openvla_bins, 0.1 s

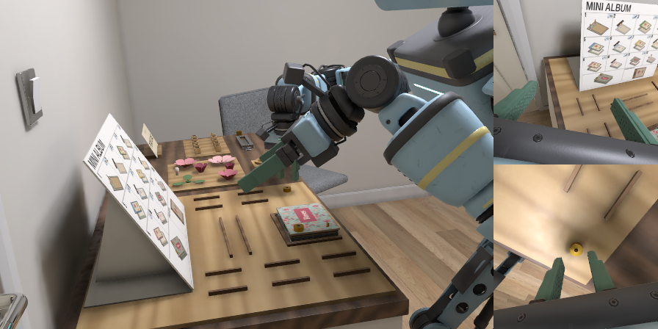R 112 28 1346, 8 95 30, -81 -12 57, 36. L 19 8 741, -74 54 40, 28 -29 91, 110. Base. Camera 482, -7 -95 -29

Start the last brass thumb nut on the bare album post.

128 134 129 128 128 128 83 128 128 128 128 128 128 255 128 128 128
